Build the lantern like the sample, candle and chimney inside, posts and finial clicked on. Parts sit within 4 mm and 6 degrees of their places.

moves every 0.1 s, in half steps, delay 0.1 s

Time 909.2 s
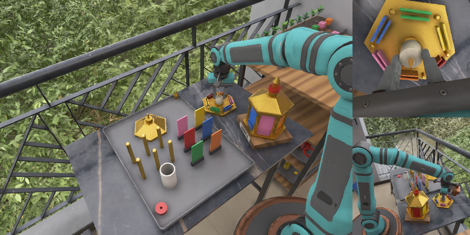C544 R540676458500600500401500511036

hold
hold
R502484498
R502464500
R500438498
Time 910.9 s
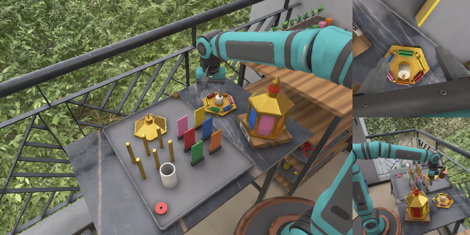C544 R523650430501600501401500511076

R429476371
R429476371
R427478371
R427478371
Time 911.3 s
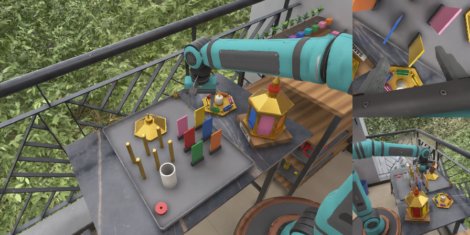C544 R512646410501600501401501511076

R427480371
R429480371
R429484371
R431490375
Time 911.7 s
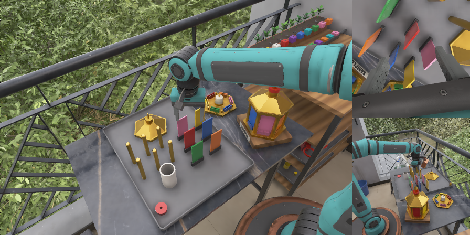C544 R500643391501600501401500511076

R434496381
R439506388
R444516398
R449530409
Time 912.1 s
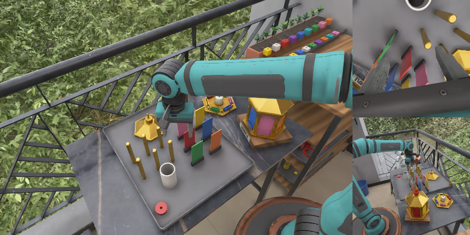C544 R488642370501600501401500511076

R455544423
R465558436
R472570451
R482574466
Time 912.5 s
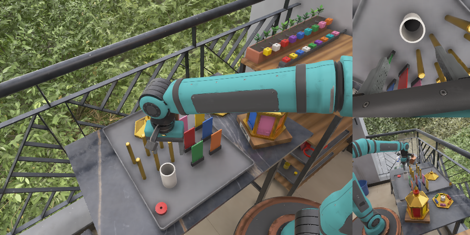C544 R482648359501600501401500511076

R492570479
R497556488
hold
R502514498
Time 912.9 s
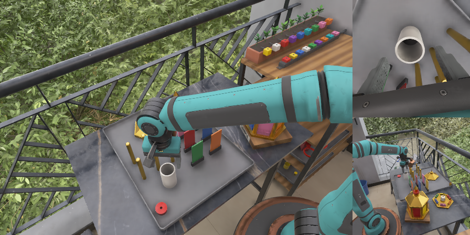C544 R479661354500600501401500511076

hold
hold
R502498500
hold
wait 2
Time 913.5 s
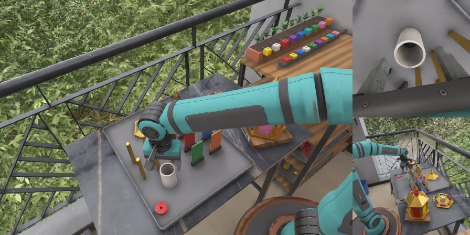C544 R479662354500600500401500511076

R504496502
hold
hold
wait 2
R504512500
